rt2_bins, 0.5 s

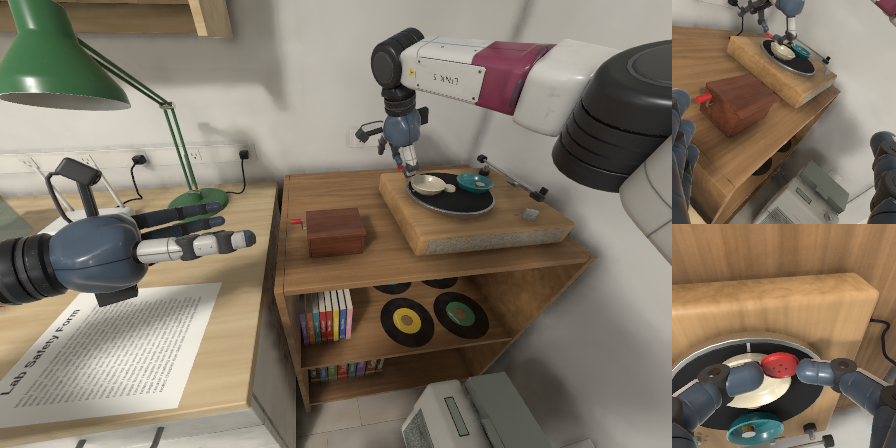R 852 -244 127, 17 -27 -95, 98 8 16, 21, tips 0 -23 129, 23 91 138, 0 16 131, -23 91 139. L 596 103 177, 47 -87 -19, -78 -50 38, 126, tips 0 76 145, 23 -74 147, 0 -74 147, -23 -74 147. Camera 341 -11 371, 78 -10 -61, -13 -99 0

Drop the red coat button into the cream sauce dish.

0 108 86 117 140 124 108 242 128 129 127 128 124 130 128 127 127 128 127 129 128 128 128 128 128 128 0 128 128 128 128 128 128 128 128 128 128 128 128
